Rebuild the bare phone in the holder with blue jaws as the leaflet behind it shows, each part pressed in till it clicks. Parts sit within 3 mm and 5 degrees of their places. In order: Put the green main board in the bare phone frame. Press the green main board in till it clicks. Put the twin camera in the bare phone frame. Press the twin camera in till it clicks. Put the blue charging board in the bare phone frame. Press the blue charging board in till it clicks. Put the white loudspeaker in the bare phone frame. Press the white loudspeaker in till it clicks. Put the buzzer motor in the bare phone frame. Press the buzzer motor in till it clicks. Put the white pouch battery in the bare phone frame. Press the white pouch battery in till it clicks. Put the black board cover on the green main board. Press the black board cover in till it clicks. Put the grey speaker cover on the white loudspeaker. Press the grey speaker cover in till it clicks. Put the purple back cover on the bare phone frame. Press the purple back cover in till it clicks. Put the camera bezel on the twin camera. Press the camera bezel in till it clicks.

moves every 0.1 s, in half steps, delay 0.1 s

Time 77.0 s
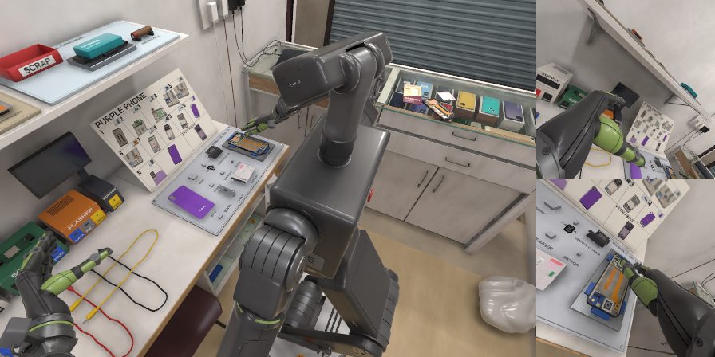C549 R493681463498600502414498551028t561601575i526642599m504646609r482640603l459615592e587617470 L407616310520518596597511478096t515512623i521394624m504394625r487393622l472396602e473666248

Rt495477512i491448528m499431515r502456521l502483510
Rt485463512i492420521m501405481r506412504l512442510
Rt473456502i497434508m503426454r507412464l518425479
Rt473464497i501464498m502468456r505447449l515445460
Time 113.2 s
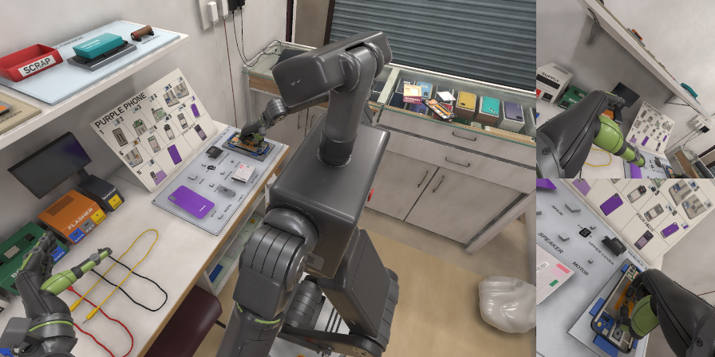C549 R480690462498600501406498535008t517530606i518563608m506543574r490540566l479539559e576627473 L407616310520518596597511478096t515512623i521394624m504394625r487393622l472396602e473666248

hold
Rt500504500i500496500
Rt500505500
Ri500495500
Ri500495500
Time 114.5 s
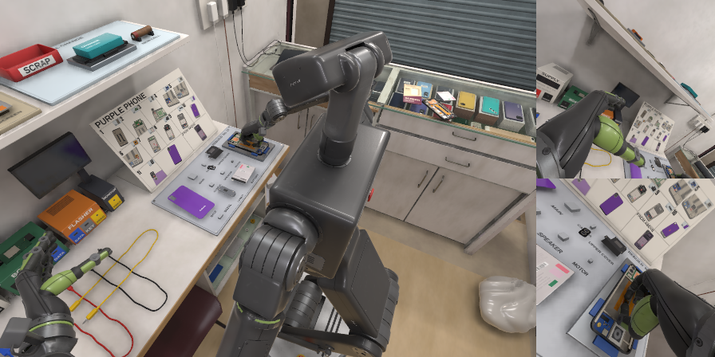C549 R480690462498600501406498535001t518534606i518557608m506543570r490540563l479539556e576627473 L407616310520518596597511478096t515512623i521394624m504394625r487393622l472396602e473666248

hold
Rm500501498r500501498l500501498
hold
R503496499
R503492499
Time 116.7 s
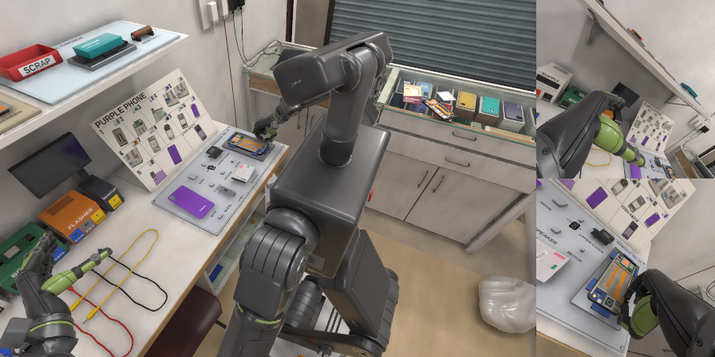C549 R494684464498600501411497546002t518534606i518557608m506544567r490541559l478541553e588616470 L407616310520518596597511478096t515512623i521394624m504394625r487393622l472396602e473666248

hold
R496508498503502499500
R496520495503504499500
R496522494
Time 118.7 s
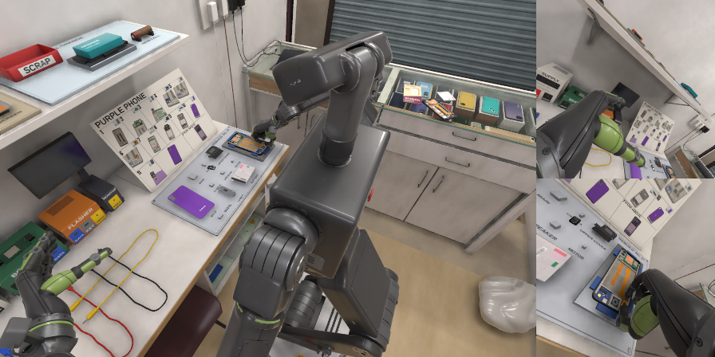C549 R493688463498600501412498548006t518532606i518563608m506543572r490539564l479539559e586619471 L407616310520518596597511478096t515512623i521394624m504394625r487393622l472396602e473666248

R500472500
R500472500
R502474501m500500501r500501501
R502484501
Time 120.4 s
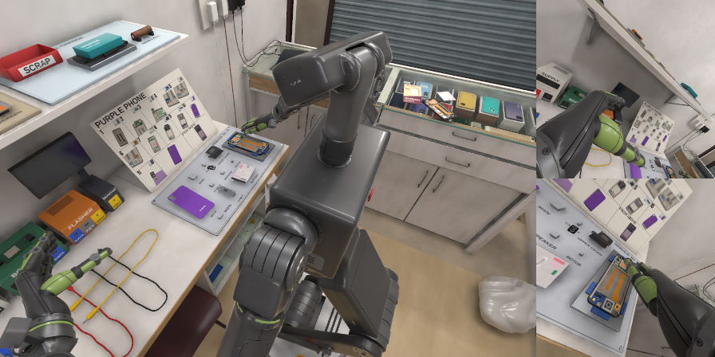C549 R493681463498600502412498548026t558603574i526639601m504648607r483637605l459613594e587617470 L407616310520518596597511478096t515512623i521394624m504394625r487393622l472396602e473666248

Rt489470514i491429527m500413501r504432509l506464511
Rt477459508i495423514m502410463r507410475l516430494
Rt468458495i499450501m503446454r506435449l517435465
Rt476471493r503475455l505464460
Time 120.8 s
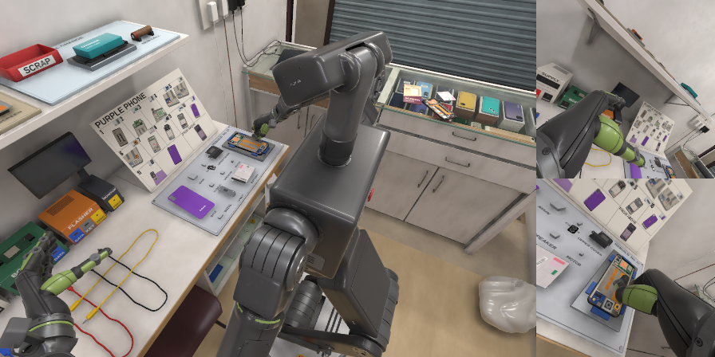C549 R493681463498600502412498548000t540568588i516564628m505549596r488550600l473558597e587617470 L407616310520518596597511478096t515512623i521394624m504394625r487393622l472396602e473666248

Rt488486496m501497491l505493474
Rt496496498m500499494r500500494l503501491
R502500501501500503500t498497498i501495498m500500495
R501504503506500510500
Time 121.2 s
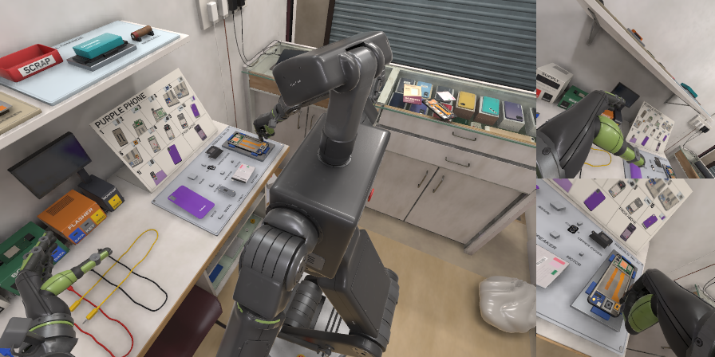C549 R493681463498600502412497548000t523546581i517553626m506543576r490540567l477539561e588617470 L407616310520518596597511478096t515512623i521394624m504394625r487393622l472396602e473666248

R501508503509500518500
R502508501511498522500
R504508500511498522500
R503508499507498513500
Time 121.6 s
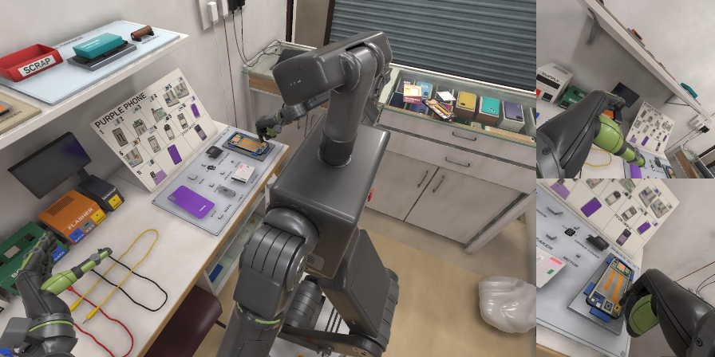C549 R492683464485599508413483546000t521544580i518548624m506543575r490540566l478539560e590615469 L407616310520518596597511478096t515512623i521394624m504394625r487393622l472396602e473666248

R500506500
R500506500
hold
R503502499
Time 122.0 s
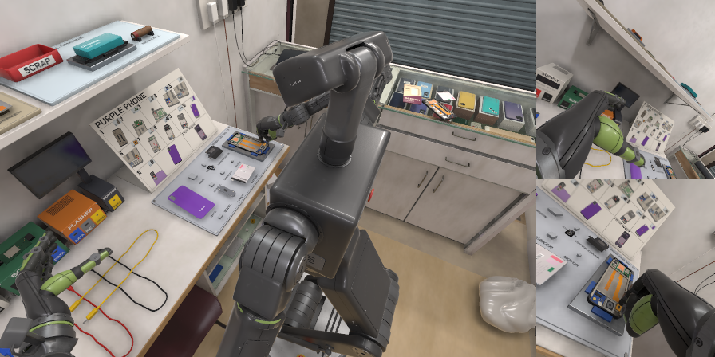C549 R493684464482598510413479545000t521544580i518548624m506543575r490540566l478539560e591614469 L407616310520518596597511478096t515512623i521394624m504394625r487393622l472396602e473666248

R505502498i499505502
R506504496i499499500
R505502498i499501500
hold
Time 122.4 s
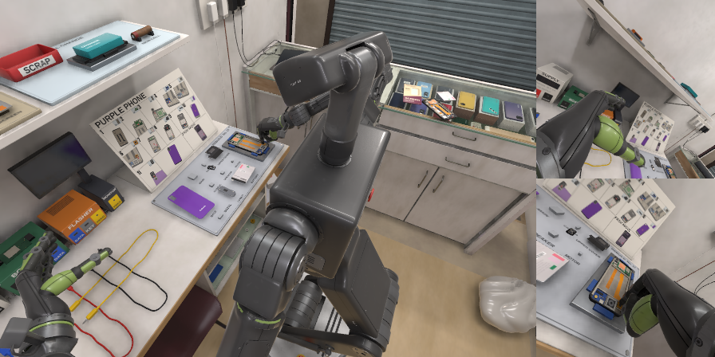C549 R493685463482598510413479545000t521544580i517551625m506543575r490540566l478539560e591614468 L407616310520518596597511478096t515512623i521394624m504394625r487393622l472396602e473666248

R504500497
Ri501495499
hold
Ri501494498
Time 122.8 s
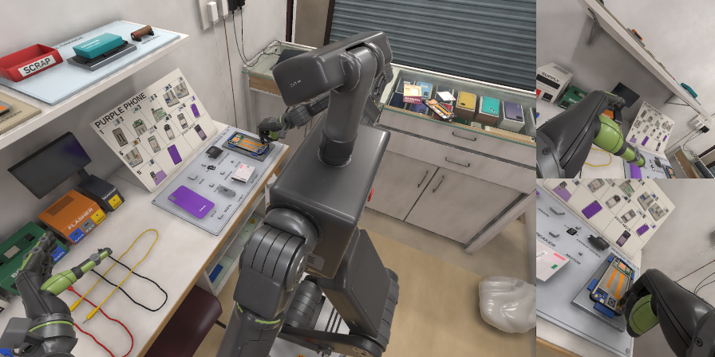C549 R494685463482598510413479545000t521544580i517551626m506543575r490540566l478539560e591613468 L407616310520518596597511478096t515512623i521394624m504394625r487393622l472396602e473666248

Ri501494498
R503502499
R505502498
R507502499i501494498
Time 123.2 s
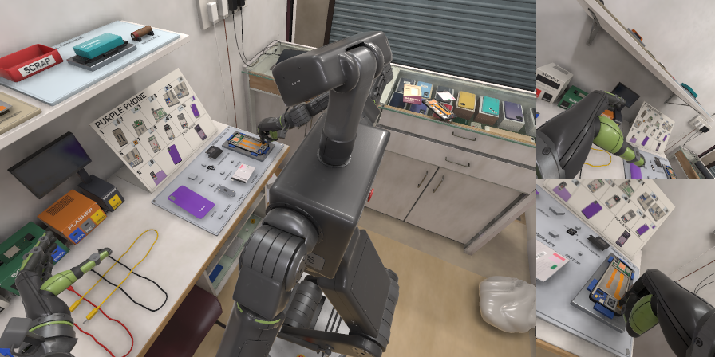C549 R494685463482598510413479545000t521544580i517550625m506543575r490540566l478539560e591613468 L407616310520518596597511478096t515512623i521394624m504394625r487393622l472396602e473666248

R509506500
R508510502i501492497
R507514504i501491497
R507518504
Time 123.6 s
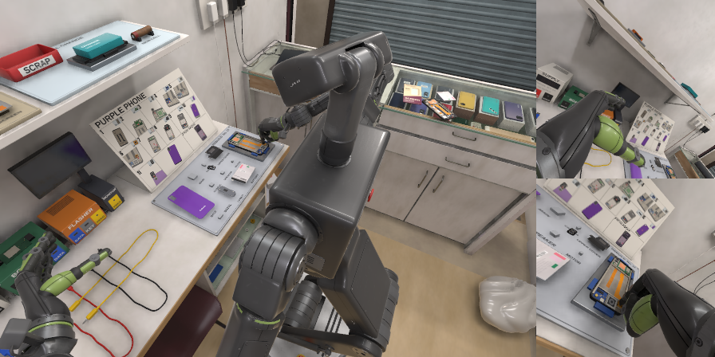C549 R494685463481598510413478545000t521544580i517551626m506543575r490540566l478539560e592613468 L407616310520518596597511478096t515512623i521394624m504394625r487393622l472396602e473666248

R507522504
R509524505i502490496
R510526503
R510528503i502490496
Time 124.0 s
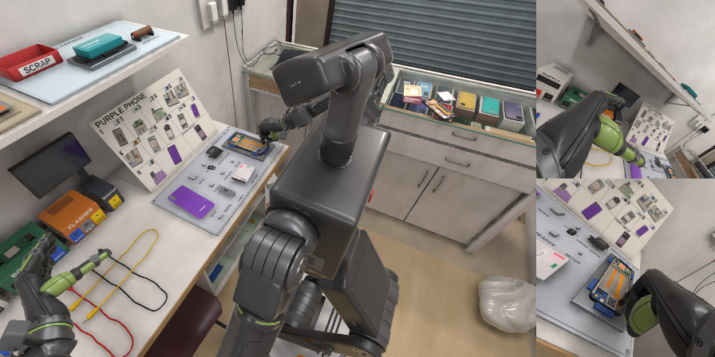C549 R494685463480597511413477545000t521544580i517550625m506543575r490540566l478539560e592613468 L407616309520518596597511478096t515512623i521394624m504394625r487393622l472396602e473666248

Ri501490496
Ri501492497
Ri501491497
hold
Ri502489496
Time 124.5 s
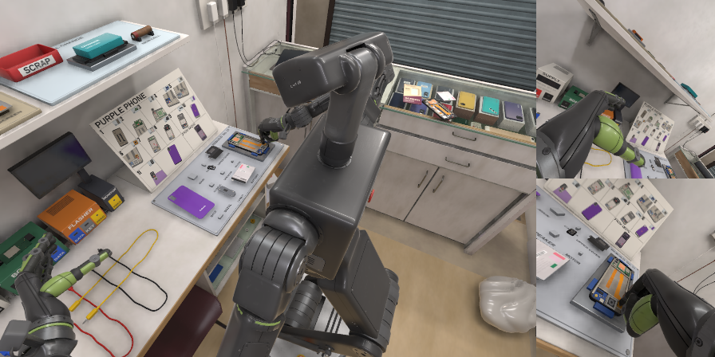C549 R494685463479597511413477544000t521544580i517550625m506543575r490540566l478539560e592613468 L407616309520518596597511478096t515512623i521394624m504394625r487393622l472396602e473666248

R505518503i502488495
R504508500
R503500499i502488495
R503494499
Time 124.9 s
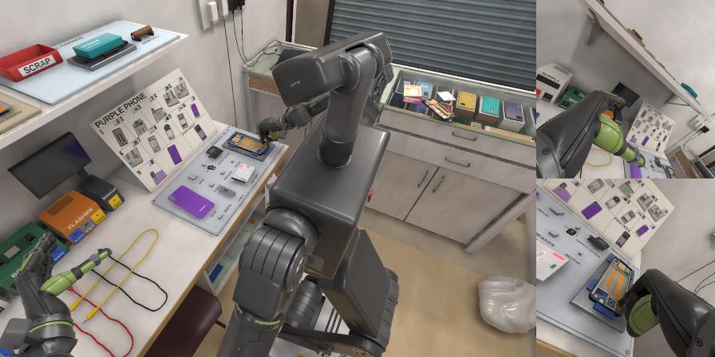C549 R493685463480598510413478545000t521544580i517550625m506543575r490540566l478539560e591613468 L407616310520518596597511478096t515512623i521394624m504394625r487393622l472396602e473666248

R505492496
R505492494i502489495
R505496496i500499500
R502500496i499506503
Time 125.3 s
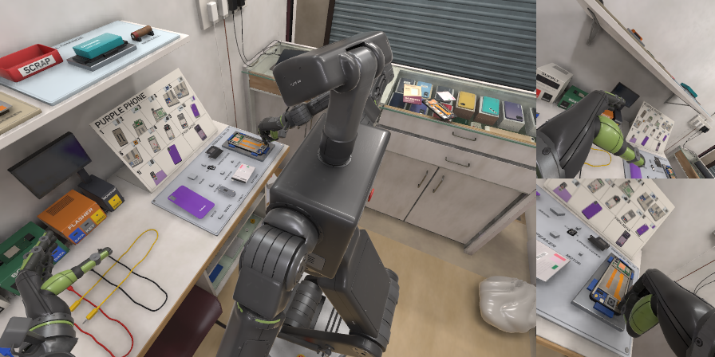C549 R494684463482598510413479545000t521544580i519538620m506543575r490540566l478539560e592613468 L407616310520518596597511478096t515512623i521394624m504394625r487393622l472396602e473666248

R501506498i499507503
R499510502
R501514503
R501518503
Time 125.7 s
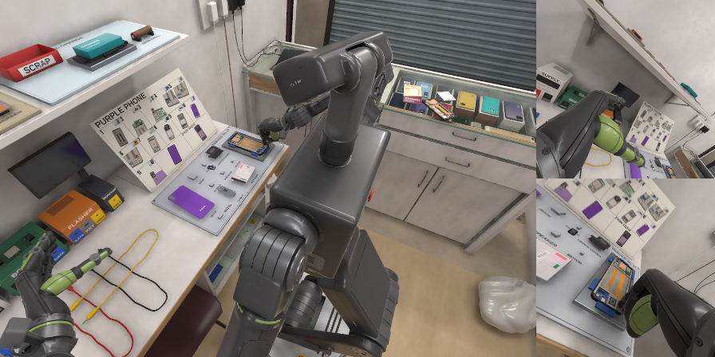C549 R494685462481598510413479545000t521544580i518544623m506543575r490540566l478539560e591613468 L407616310520518596597511478096t515512623i521394624m504394625r487393622l472396602e473666248

R503522504i499505502
R503528504t500501500i498506502
R503532504i498507502
R504534506i499505502
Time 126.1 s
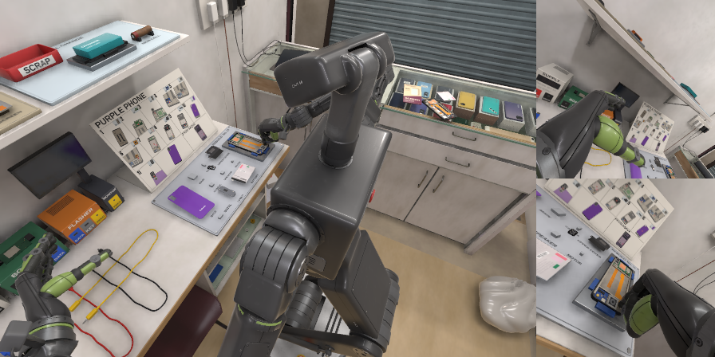C549 R494685462480597511414477545000t521543580i518543623m506543575r490540566l478539560e591613468 L408616309520518596597512478096t515512623i521394624m504394625r487393622l472396602e473666248

hold
hold
Ri498508503
Ri498509503
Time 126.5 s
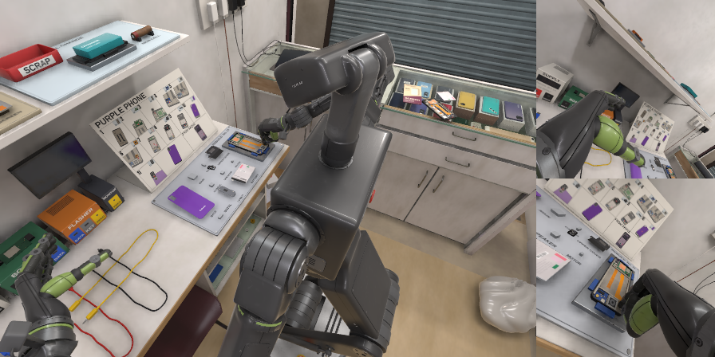C549 R494685463480597511414477545000t521544580i518542623m506543575r490540566l478539560e591613468 L407616309520518596597511478096t515512623i521394624m504394625r487393622l472396602e473666248

R504532505i498510503
R503524504i498510503
R501512503
R498502504i498513504
